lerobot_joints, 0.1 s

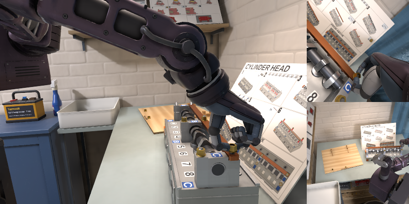R joints 77 127 -104 89 99 -29 -1, 159 -657 132, 0 0 -100, 77 -64 0, 3, tips 14 27 90, 15 49 92, 6 37 59, -8 34 53, -18 33 48. Torso joints 694. Base. Camera -168 -767 294, 73 65 -21, 65 -76 -5
{"j1.pos": 77.0, "j2.pos": 126.5, "j3.pos": -103.9, "j4.pos": 89.3, "j5.pos": 99.2, "j6.pos": -28.9, "j7.pos": -0.7, "grip.pos": 4, "thumb_x.pos": 13.7, "thumb_y.pos": 27.2, "thumb_z.pos": 90.3, "index_x.pos": 15.2, "index_y.pos": 48.8, "index_z.pos": 91.8, "middle_x.pos": 5.6, "middle_y.pos": 37.1, "middle_z.pos": 59.2, "ring_x.pos": -8.0, "ring_y.pos": 34.3, "ring_z.pos": 52.6, "little_x.pos": -18.2, "little_y.pos": 33.4, "little_z.pos": 48.3, "t1.pos": 693.6, "forward.pos": 0.0, "left.pos": 0.0, "turn_left.pos": 0.0}

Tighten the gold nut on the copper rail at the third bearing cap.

{"j1.pos": 77.0, "j2.pos": 126.5, "j3.pos": -104.0, "j4.pos": 89.4, "j5.pos": 99.1, "j6.pos": -28.9, "j7.pos": -0.5, "grip.pos": 5, "thumb_x.pos": 16.1, "thumb_y.pos": 25.8, "thumb_z.pos": 89.8, "index_x.pos": 15.3, "index_y.pos": 51.3, "index_z.pos": 91.8, "middle_x.pos": 5.6, "middle_y.pos": 37.1, "middle_z.pos": 58.8, "ring_x.pos": -8.0, "ring_y.pos": 34.3, "ring_z.pos": 52.1, "little_x.pos": -18.1, "little_y.pos": 33.4, "little_z.pos": 48.4, "t1.pos": 693.6, "forward.pos": 0.0, "left.pos": 0.0, "turn_left.pos": 0.0}
